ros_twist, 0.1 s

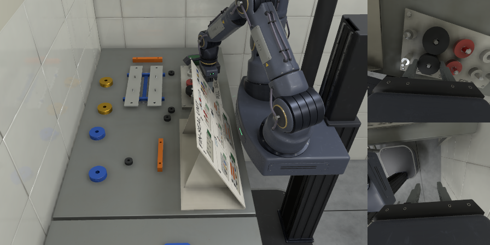R 29 -444 1043, 0 0 -100, -1 -100 0, 43. L 272 -226 905, 0 1 -100, 18 -98 -1, 56. Base. Camera 405 976 1759, -2 -76 -65, -100 3 0

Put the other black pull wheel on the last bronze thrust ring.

right_twist: {linear: {x: 0.001, y: 0.001, z: 0.005}, angular: {x: 0.00, y: 0.00, z: 0.00}}
right_gripper: {position: 0.071}
left_twist: {linear: {x: 0.001, y: 0.001, z: -0.008}, angular: {x: 0.00, y: 0.00, z: 0.00}}
left_gripper: {position: 0.066}
cmd_vel: {linear: {x: 0.000, y: 0.000}, angular: {z: 0.00}}
